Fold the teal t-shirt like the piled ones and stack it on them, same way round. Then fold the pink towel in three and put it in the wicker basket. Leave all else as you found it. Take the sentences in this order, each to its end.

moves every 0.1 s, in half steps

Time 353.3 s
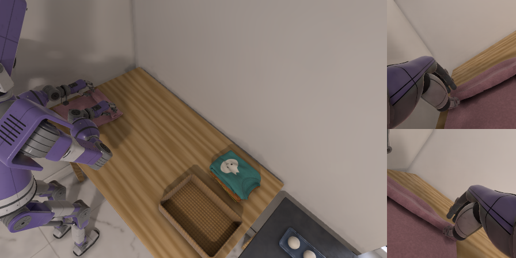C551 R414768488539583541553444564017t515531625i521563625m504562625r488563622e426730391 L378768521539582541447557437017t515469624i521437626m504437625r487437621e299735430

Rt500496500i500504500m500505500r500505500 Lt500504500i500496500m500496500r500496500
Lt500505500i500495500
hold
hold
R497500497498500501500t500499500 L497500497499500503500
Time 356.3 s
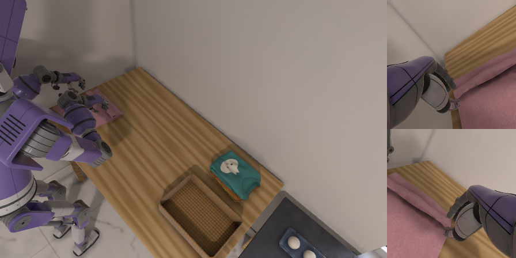C551 R404755478514598514563480575020t515531624i521564625m504566625r488565622e426729393 L369754511514598515436520425021t515470624i521436625m504434625r487435621e295733435

R525502526t500503499i500498499m500499500r500499500 L525502526t500496499i500503499r500501500
R526502527499500503500t501510497i500493498m500496499r500495500 L527504525498500501500t501488497i500507498m500504499r500505500
R526506529t500502500i500497500m500497500r500496500 L528504527t500498500i500504500m500504500r500504500
R526506529t499500501i500498501m500496501r500495500 L528506529499500503500t500500501i500502501m500504500r500505500
R528506529499500503500t499498502i500499501m500497501r500495500 L527508531t499502502i500502501m500504501r500504500
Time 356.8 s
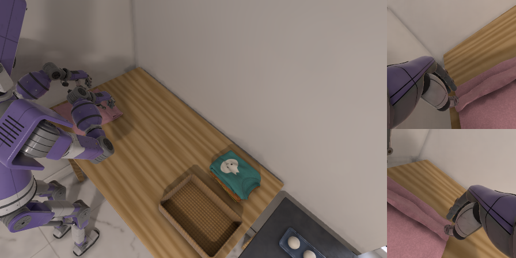C551 R411756486512598513564482575012t515534624i521560625m504562625r488560622e428727396 L376756519512598513436518425012t515467624i521441625m504438625r487440622e303732443

R529508531t500502500i500496500m500495500 L529510531499500503500t500499501m500504500
R529514533499500503500t500503499i500498499m500498499r500498500e512486517 L531514532t500497500m500504500
R532518534t501513496i500493498m500496498 L530518535499500503500t501492498i500505499m500502499
R531524530499500503500t500501500i500499500m500498500 L529522531t500499500i500501500m500501500
R522524524499500503500t500505499i500497500m500498500 L524524524498500501500t500497499i500502499m500501499
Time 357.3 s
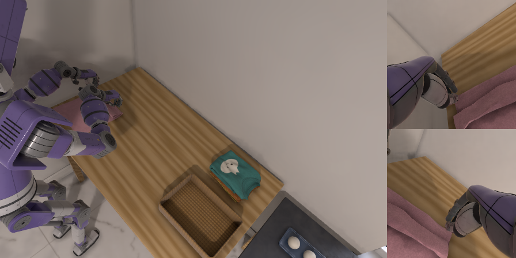C551 R419761495510599511564485575001t516540623i521555624m504557625r488557622e430724401 L384761527510599511436515425003t515462624i521445625m504443625r487443621e313731450

R516526516498500501500t501513495i499492497m500496499 L516528518498500501500t499502501i500498500m500500501
R510526512498500501500t500497501i500502500m500501500 L510528512
R506528506i500503501m500501501 L506528506i500498501
R503528503 L503528501m500501500
R501530502 L500530500
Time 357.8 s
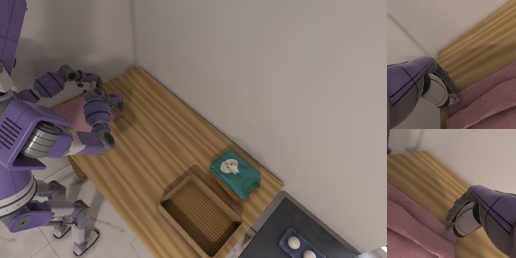C551 R421768497510599510564486575004t515538624i521557625m504557625r488557622e428724402 L386768530510599511436514425005t515463624i521443625m504443626r487443621e317730451

R500524500t500498501 L500526500
R499514498 L500514500
hold
hold
hold
R491502490 L491502490499500503500
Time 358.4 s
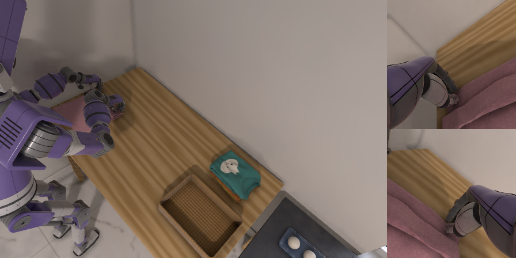C551 R421771497510599510564486575005t515537624i521557625m504557625r488557622e427724402 L386771530510599511436515425005t515463624i521443625m504443626r487443621e317730450

R481502481500498500500 L481502479
R478502476 L478500476500498500500
R478500476 L478500476
R478498476e504508486 L478498478
R480494477e505506488 L478494478498500501500
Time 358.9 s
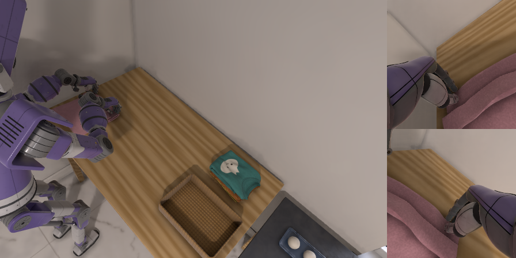C551 R416771491509599510564486576005t515537624i521557625m504557625r488557622e427727397 L381771524509599511436514424005t515463624i521443626m504443626r487443621e311733445

R480492477500500500500e500506485 L478492478
R478492478 L478492478
R478496478 L478496476
R478502478 L480502477
R478506476 L480504477
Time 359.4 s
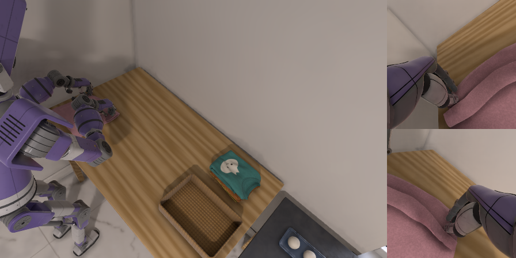C551 R410770484509599510564486576005t515537624i521557625m504557625r488557622e426729394 L375770517509599510436513424005t515463624i521443625m504443626r487443621e304733440

R478506478 L478506476
R478506476 L478506476
R478506476 L478506478e481504473
R478504478 L478504478
R480502477 L479504475
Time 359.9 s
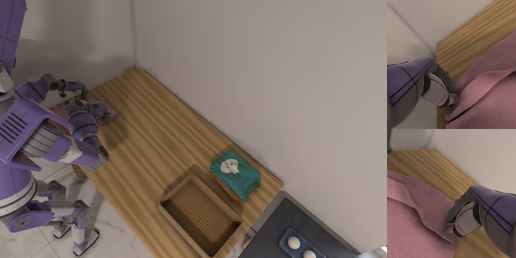C551 R404771478509599511564486576005t515537624i521557625m504557625r488557622e424732389 L369771511509599510436513424003t515462624i521443625m504443626r487443621e298734434

R481496479e499504492 L481498479t501502501
R481490481 L481490481
R484482482 L482482483t500503501
R484476482 L484476482t500502500
R484474484 L484474484t500501500
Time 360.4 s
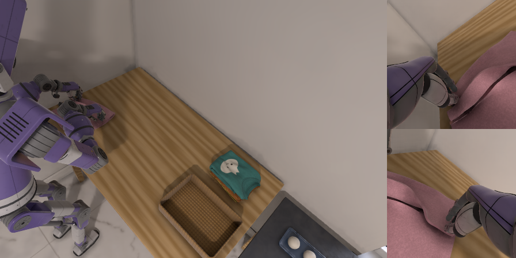C551 R399767472509599511564486576005t515537624i521557625m504557625r488557622e423733387 L364767505509599510436513424006t515464625i521443625m504443626r487443621e292733429

R484476482t500497500i500503500m500503500r500503500 L484476484t500501500i500498500m500498500r500498500
R484478482t500496500i500504500m500504500r500504500 L484478484t500503500i500496500m500496500r500496500
R484478484t500498500i500502500m500503500r500503500 L484478482t500501500i500498500m500498500r500498500
R484478484t500496500i500505500m500505500r500505500 L486476483t500505500i500495500m500495500r500495500
R484478484t500497500i500503500m500503500r500502500 L486478483t500502500i500499500m500498500r500499500
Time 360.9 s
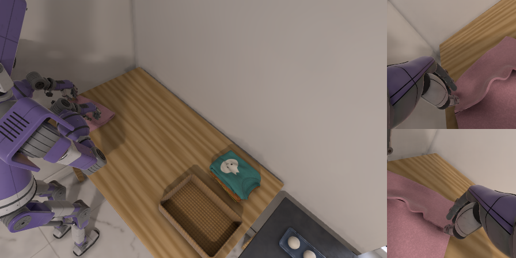C551 R394761468509599511564486576013t515533624i521561625m504561625r488562622e421734386 L359761501509599510436513424012t515467625i521439625m504440626r487439621e287732427

R484476484t500494500i500506500m500506500r500505500 L484478484t500506500i500494500m500494500r500494500
R484476484t500497500i500502500m500502500r500502500e497500503 L484478482t500501500i500499500m500499500r500499500
R484478482t500494500i500506500m500505500r500506500e499498504 L484476484t500506500i500494500m500494500r500494500
R486480483m500504500 L487478485i500495500m500495500r500495500
R493488492 L493488492
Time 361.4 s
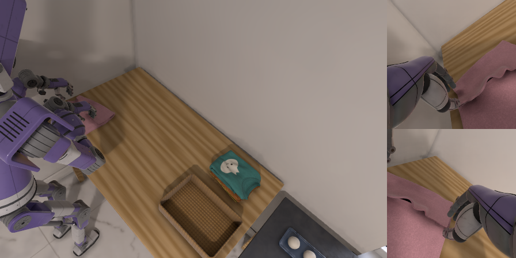C551 R390755463509599511564486576028t515526624i521568625m504568625r488569622e420734387 L355754496509599510436513424026t515474625i521432625m504432626r487432621e283730424

L497496499
hold
L500500500
R499500498t500502500i500498500m500498500r500498500 Lt500498500i500503500m500502500r501502500
R494500494500498500500t500505499i500499500m500499500 L507500508
R487504487499496503500t501510498i500496499m500498499 L516500518497500503500t500495500m500503500r500502500
